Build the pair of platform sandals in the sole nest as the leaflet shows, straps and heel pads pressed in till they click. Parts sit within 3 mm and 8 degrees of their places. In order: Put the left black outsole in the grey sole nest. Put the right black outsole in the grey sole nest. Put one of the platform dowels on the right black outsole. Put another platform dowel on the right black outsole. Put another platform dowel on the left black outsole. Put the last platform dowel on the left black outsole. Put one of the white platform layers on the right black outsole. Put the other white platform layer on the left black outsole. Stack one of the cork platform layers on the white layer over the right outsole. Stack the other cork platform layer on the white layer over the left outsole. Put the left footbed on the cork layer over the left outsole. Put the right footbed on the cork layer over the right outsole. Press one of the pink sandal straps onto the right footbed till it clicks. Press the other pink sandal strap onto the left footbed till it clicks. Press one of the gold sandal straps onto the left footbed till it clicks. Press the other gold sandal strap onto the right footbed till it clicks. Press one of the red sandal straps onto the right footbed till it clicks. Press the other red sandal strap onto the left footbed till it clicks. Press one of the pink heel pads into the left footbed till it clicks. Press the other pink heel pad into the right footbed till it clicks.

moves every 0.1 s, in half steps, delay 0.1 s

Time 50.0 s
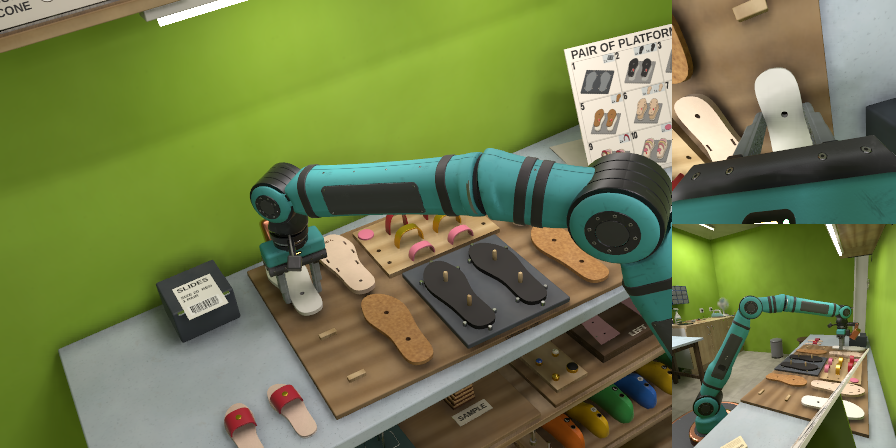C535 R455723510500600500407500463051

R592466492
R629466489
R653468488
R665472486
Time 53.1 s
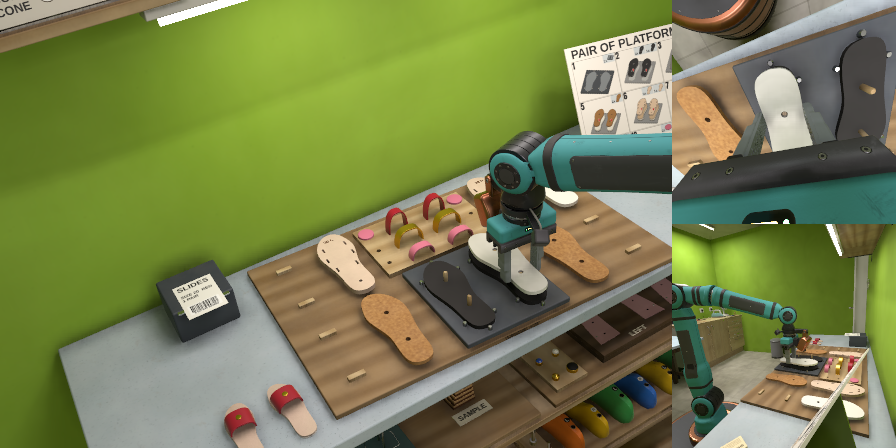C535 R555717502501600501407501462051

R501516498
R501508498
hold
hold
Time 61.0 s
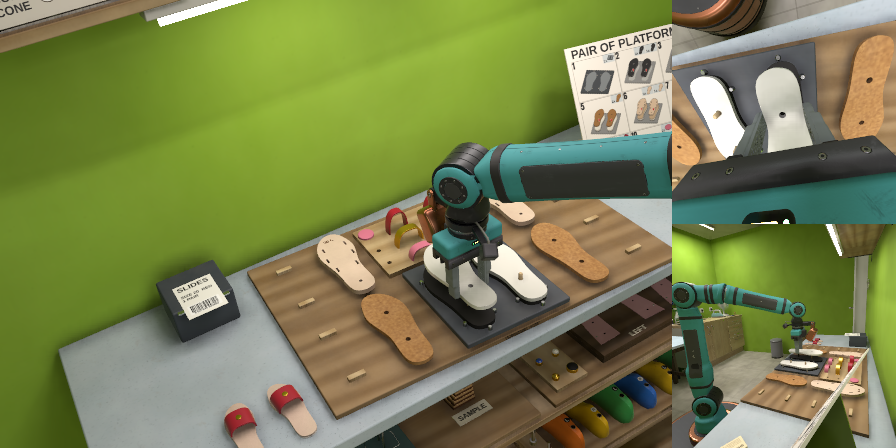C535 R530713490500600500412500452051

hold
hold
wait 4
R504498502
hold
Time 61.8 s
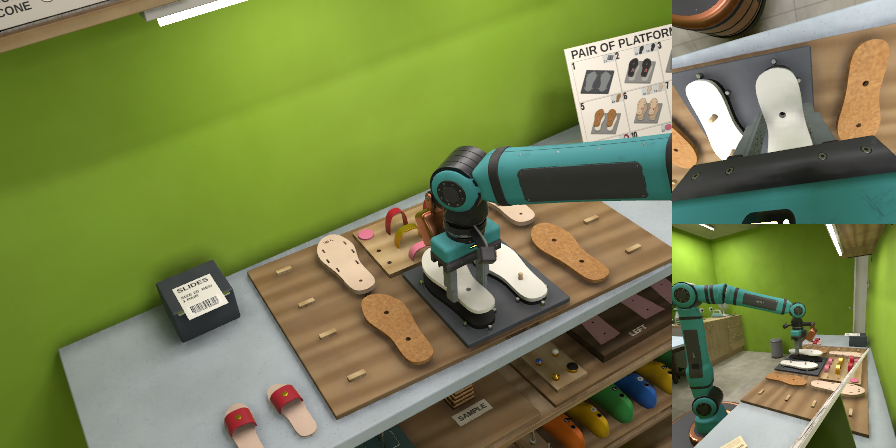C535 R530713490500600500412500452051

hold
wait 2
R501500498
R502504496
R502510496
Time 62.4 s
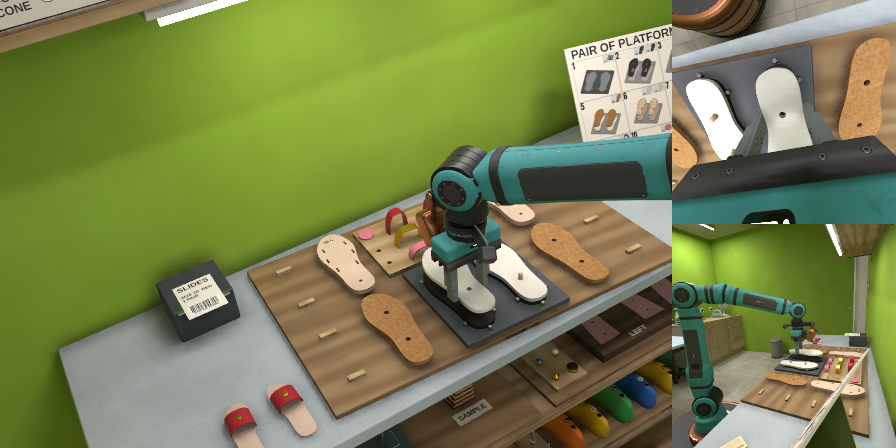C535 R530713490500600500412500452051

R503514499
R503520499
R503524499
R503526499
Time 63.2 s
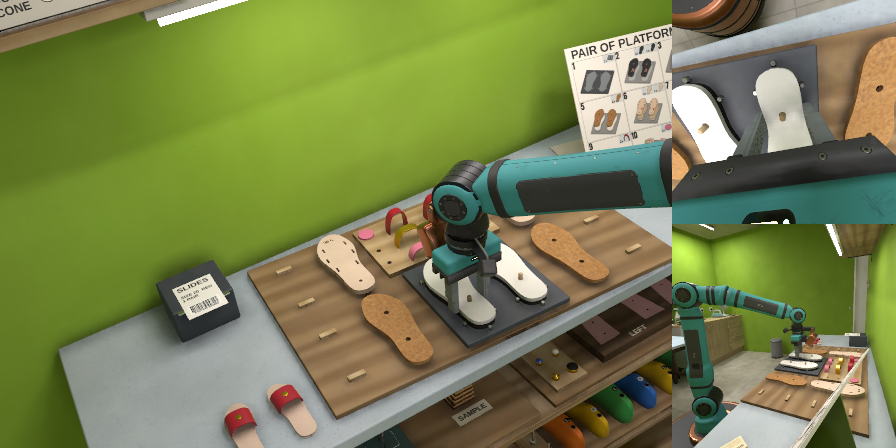C535 R530720490500600500412500452051

hold
hold
R503500499500500500510
R503498499500500500508
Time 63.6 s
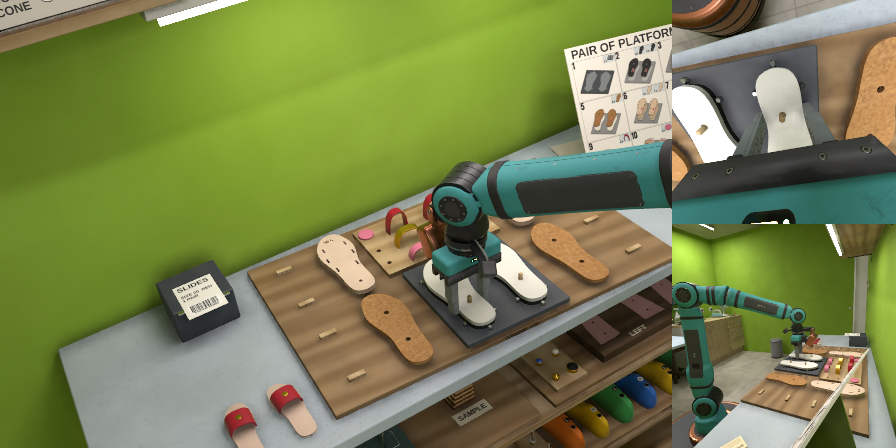C535 R530721490500600500412500452051

hold
hold
R500496500
R500486500
R498472499
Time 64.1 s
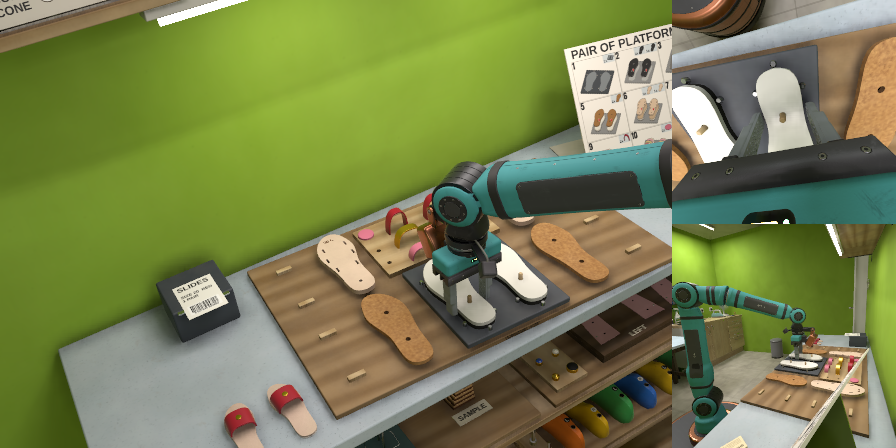C535 R530721490500600500412500452059

R487458491500502500500
R468454480500504500500
R436464463500508500500
R409480450500510500513
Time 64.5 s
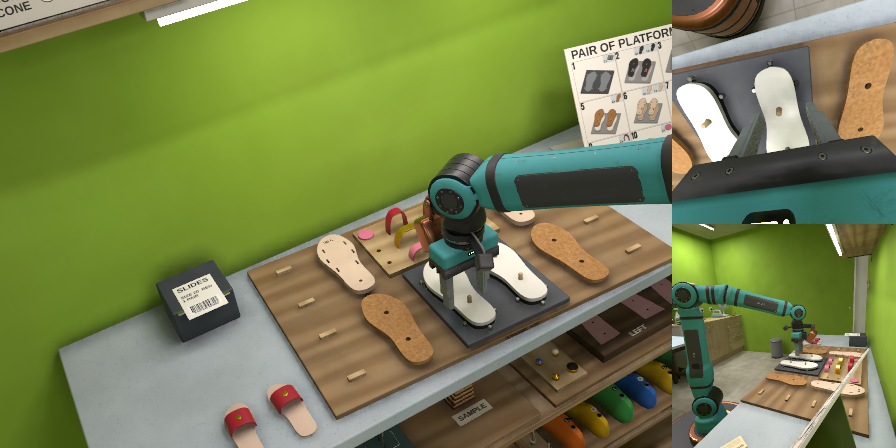C535 R528715489500600500412500453059

R395500441500512500500
R393512440500512500500
R408520447499512502500
R425524457499510502500
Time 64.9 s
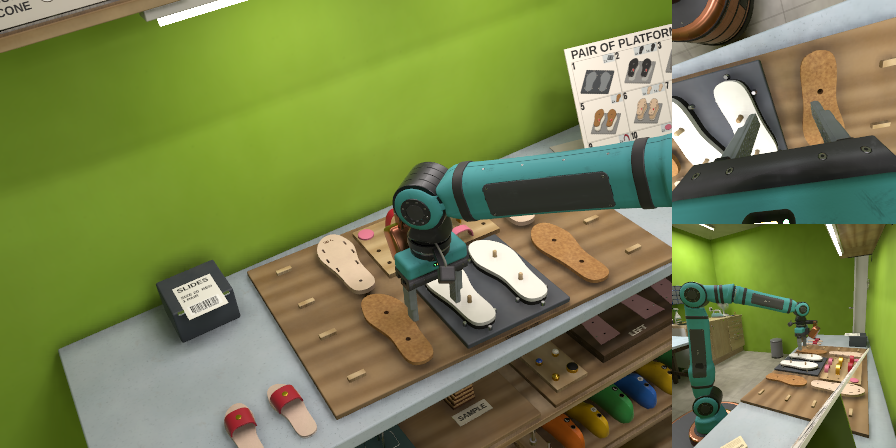C535 R513714480501600500409501459072

R451520472
R474514485
hold
hold
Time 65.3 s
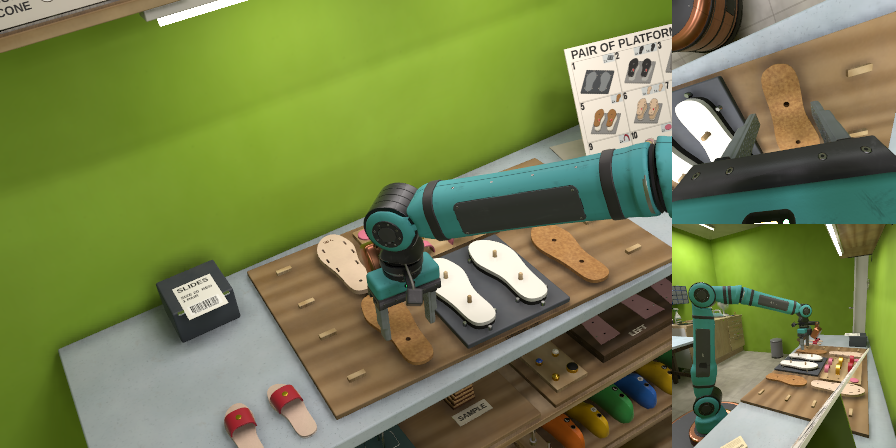C535 R502718475500600500407500463072

hold
hold
hold
R503508499
R503518499
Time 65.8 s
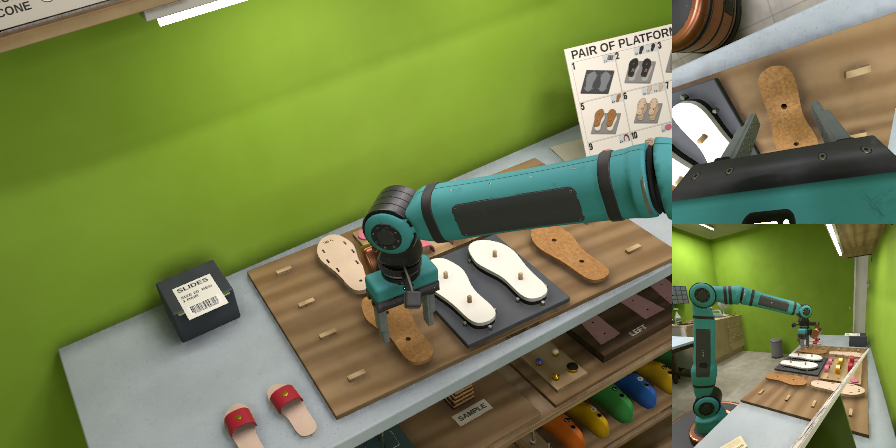C535 R502718474500600500407500463072

R503526499
R502526501
R502520501
R503514499
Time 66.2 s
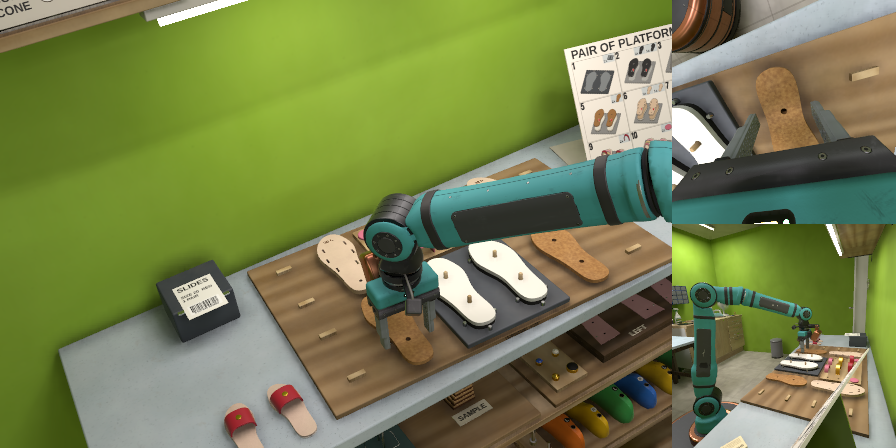C535 R502723474500600500407500463072

hold
R503502499500500500460
R502500501500500500460
R502498501500500500460
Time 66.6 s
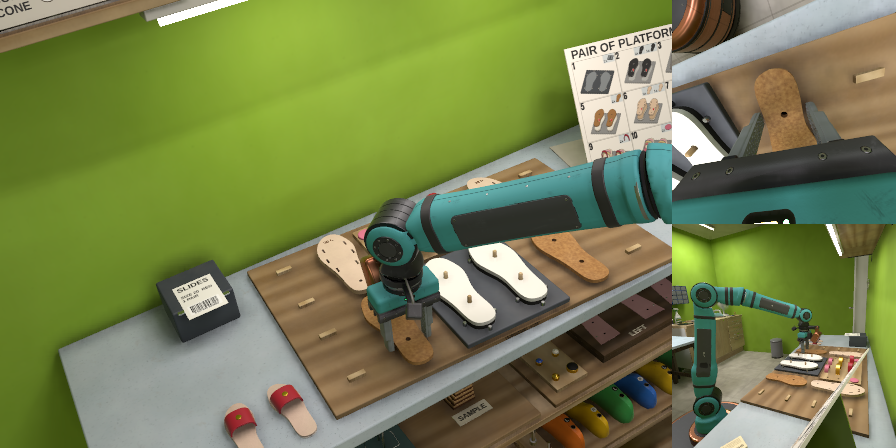C535 R502724474500600500407500463052

R502498501500500500490
R502496501500500500490
R503490499500500500490
R506480500
R522466509
R545454522
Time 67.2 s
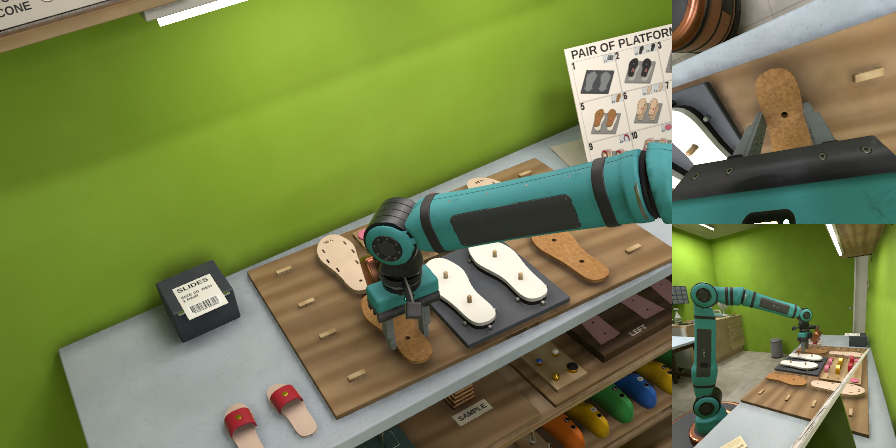C535 R502723474500600500407500463051

R580446541
R613446556
R636452568
R645462574
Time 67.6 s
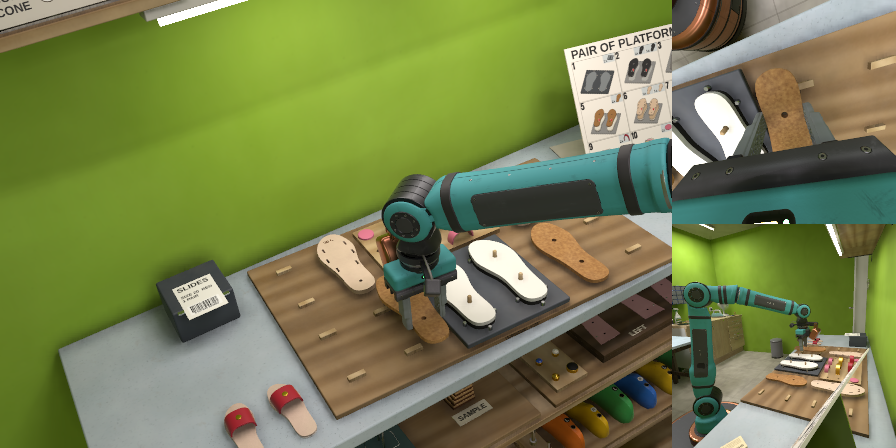C535 R512716480500600500407500463051

R647474574
R645486573
R638496569
R625502563
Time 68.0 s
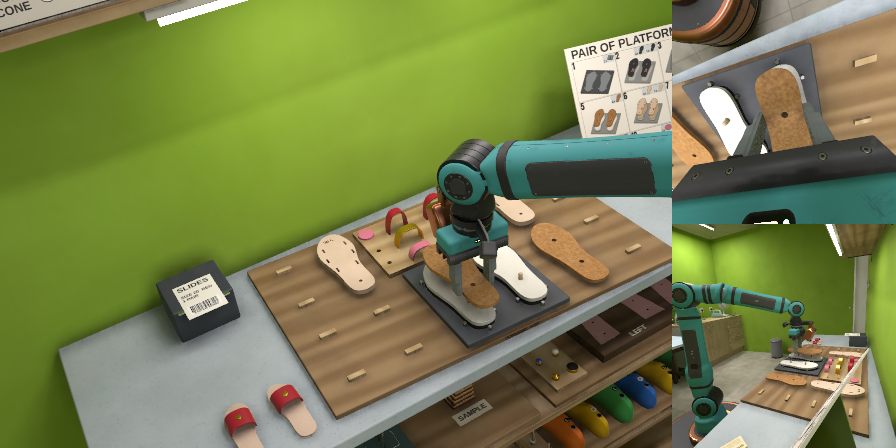C535 R535711492499600499407499463051

R600508551
R572510535
R542512519
R520510508
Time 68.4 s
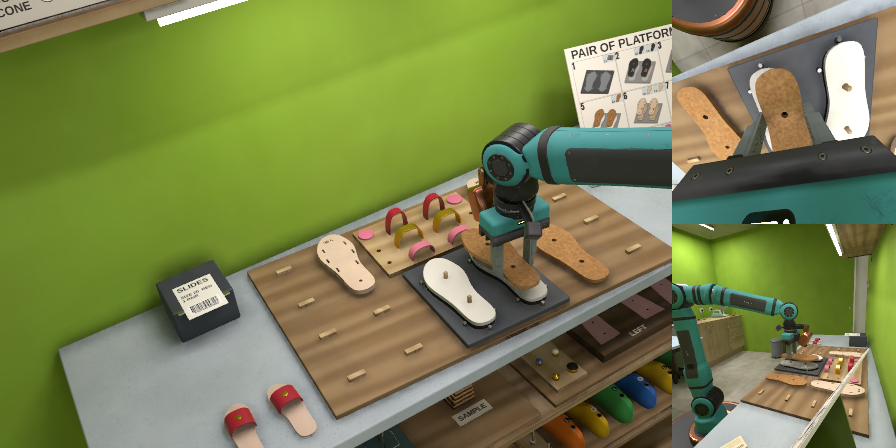C535 R553712501500600500407499463051

hold
hold
hold
hold
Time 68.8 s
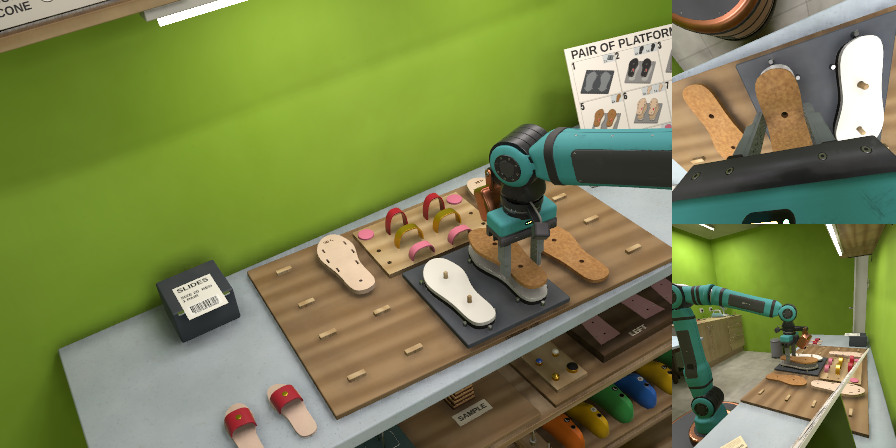C535 R555714502500600500407500463051

hold
R501500498501498498500
R501504498501498496500
R502510496
R503514499
R503518499
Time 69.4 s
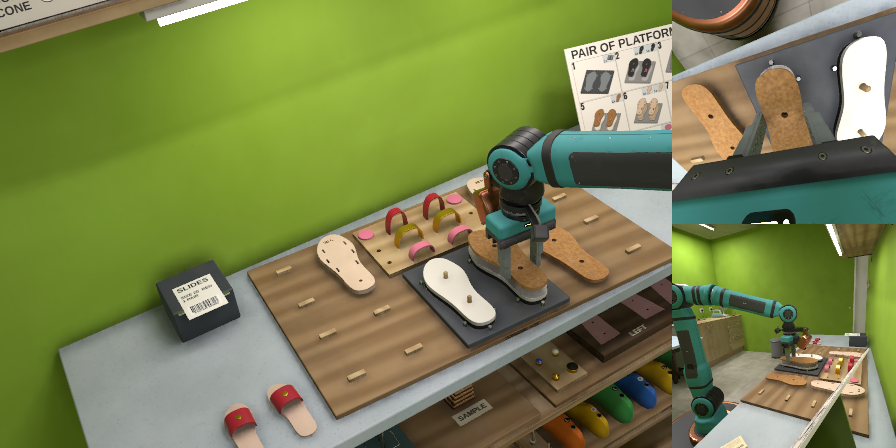C535 R555715502502600500408502462051

R503520499
R501516498
R501512498
hold
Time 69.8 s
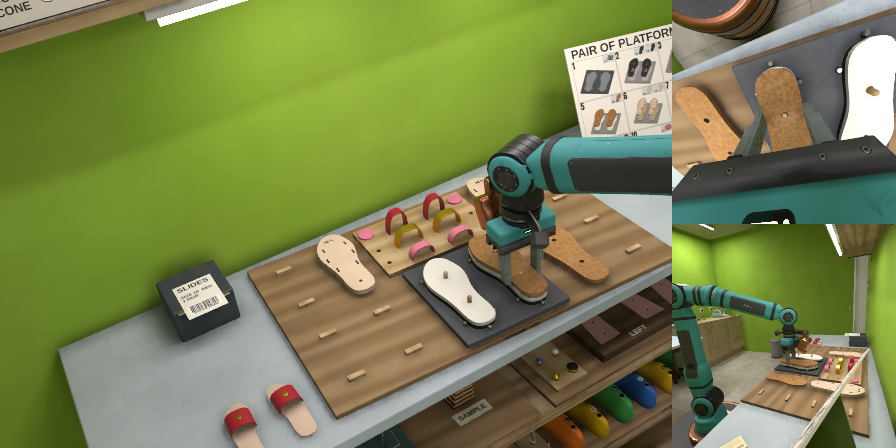C535 R555718502502600501408502462051

hold
hold
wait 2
R502500501500500500510
R502500501500500500508
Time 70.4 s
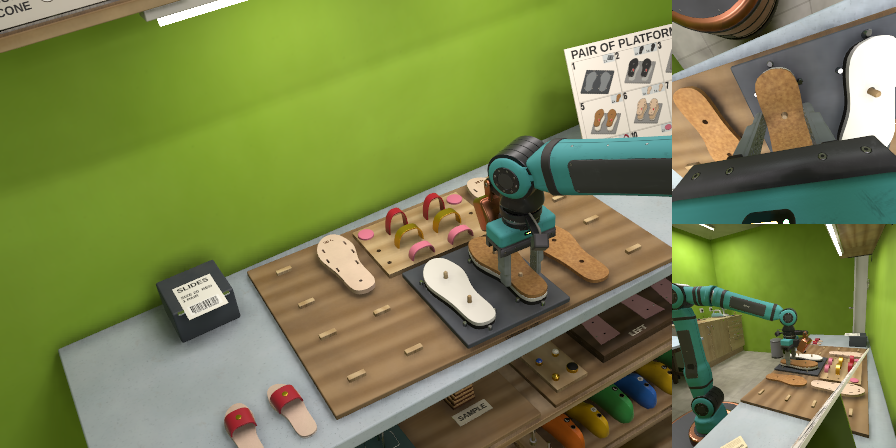C535 R555719502502600501408502462051

hold
R501498498
R501496498
R501484498
R504472500
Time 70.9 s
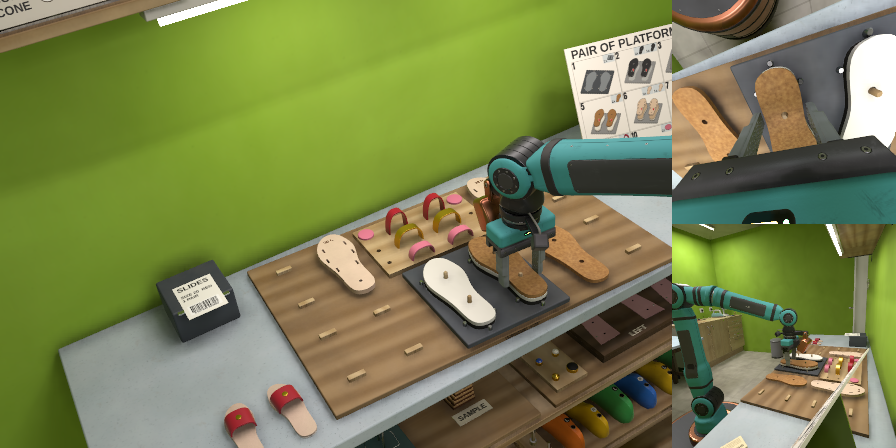C535 R555719502502600501408502462059

R517460505500498500500
R538456513500496500500
R571468527499492502500
R599486538499490502513
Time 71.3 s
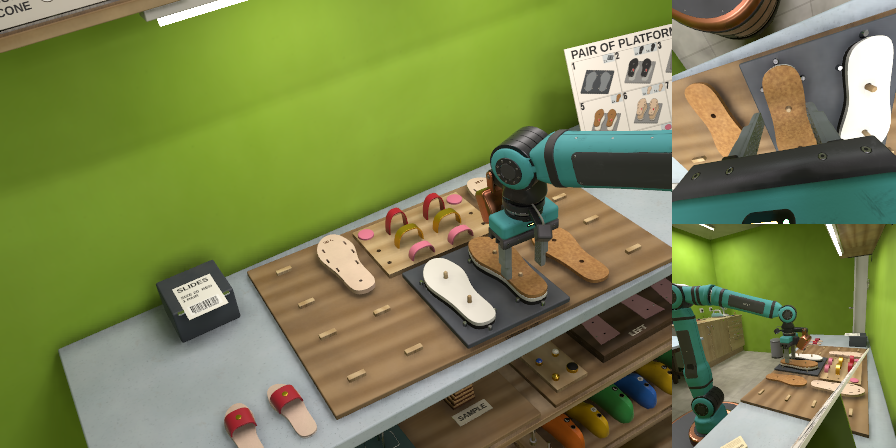C535 R558714503502600501408502461059

R614506543499488502500
R614520543501488503500
R601528539502490501500
R583530530500492500500
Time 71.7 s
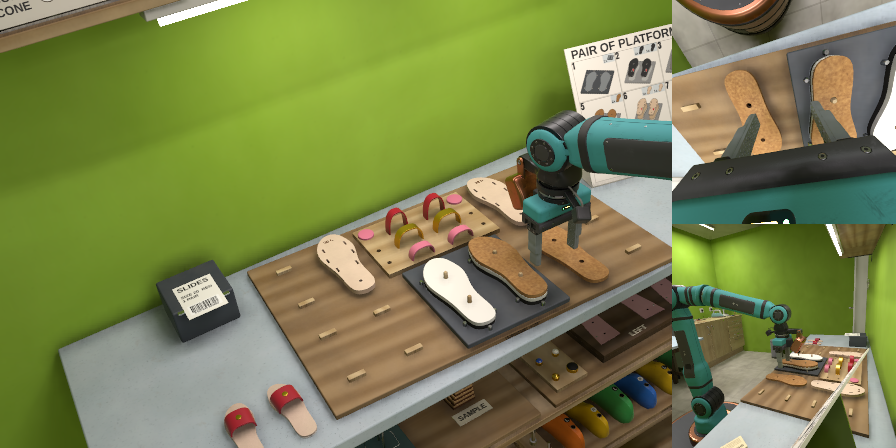C535 R574713509500600500410500455072

R555524519500494500500
R531516510
R514508503
R504502500
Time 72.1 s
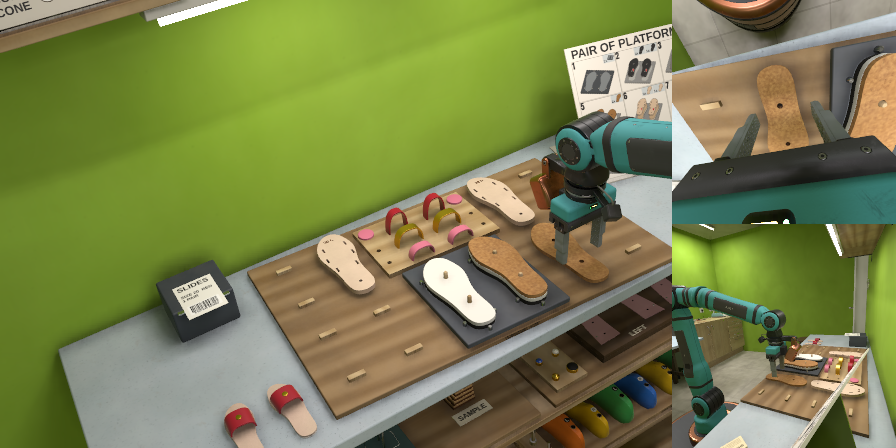C535 R585718513499600500412499452072

hold
hold
hold
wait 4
R499508497
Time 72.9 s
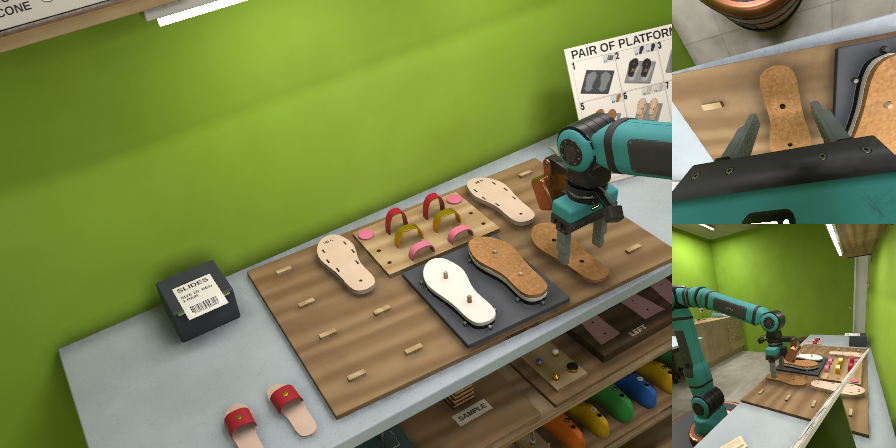C535 R585718514500600500412500452072

R500518496
R502528496
R501528498
R501522498
